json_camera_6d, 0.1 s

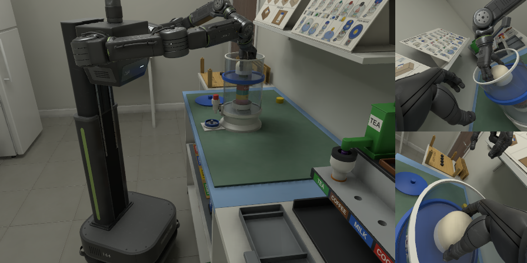R 204 -285 1319, 1 90 43, 45 -39 80, 71, tips 12 -2 106, 20 84 106, 5 80 105, -8 34 54, -18 33 49. L 204 -454 1426, 23 97 13, -55 2 83, 48, tips 13 -9 104, 20 -69 105, 5 -70 105, -9 -34 56, -18 -33 50. Base. Camera 603, -1 -90 -43
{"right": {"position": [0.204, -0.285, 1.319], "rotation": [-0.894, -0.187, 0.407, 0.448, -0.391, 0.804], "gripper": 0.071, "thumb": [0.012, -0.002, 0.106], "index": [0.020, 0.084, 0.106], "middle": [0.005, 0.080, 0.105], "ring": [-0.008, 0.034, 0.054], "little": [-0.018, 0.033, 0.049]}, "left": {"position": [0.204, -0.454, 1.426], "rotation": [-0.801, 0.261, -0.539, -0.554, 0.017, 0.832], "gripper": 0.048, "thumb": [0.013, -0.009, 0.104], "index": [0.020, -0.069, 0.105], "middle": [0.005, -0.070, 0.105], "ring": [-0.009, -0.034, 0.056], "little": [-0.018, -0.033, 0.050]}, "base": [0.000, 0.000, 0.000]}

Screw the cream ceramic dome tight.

{"right": {"position": [0.203, -0.285, 1.318], "rotation": [-0.577, -0.355, 0.735, 0.817, -0.256, 0.517], "gripper": 0.053, "thumb": [0.013, 0.008, 0.107], "index": [0.020, 0.080, 0.107], "middle": [0.005, 0.074, 0.105], "ring": [-0.008, 0.034, 0.052], "little": [-0.017, 0.033, 0.048]}, "left": {"position": [0.203, -0.454, 1.424], "rotation": [-0.801, 0.262, -0.538, -0.554, 0.016, 0.833], "gripper": 0.048, "thumb": [0.013, -0.009, 0.104], "index": [0.020, -0.069, 0.105], "middle": [0.005, -0.070, 0.105], "ring": [-0.009, -0.034, 0.056], "little": [-0.018, -0.033, 0.050]}, "base": [0.000, 0.000, 0.000]}
